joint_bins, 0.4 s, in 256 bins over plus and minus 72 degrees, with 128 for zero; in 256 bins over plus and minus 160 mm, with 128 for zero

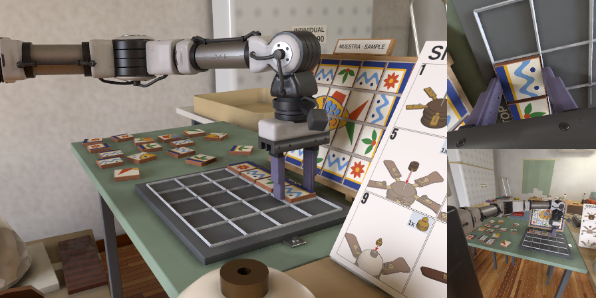R joints 14 87 87 66 -86 -91 21, 680 -469 29, 0 -1 -100, -98 19 0, 51. Torso joints 618. Base. Camera 181 -928 285, 59 77 -26, 79 -62 -4

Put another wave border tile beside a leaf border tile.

128 128 128 127 128 128 128 153 128 128 128 128
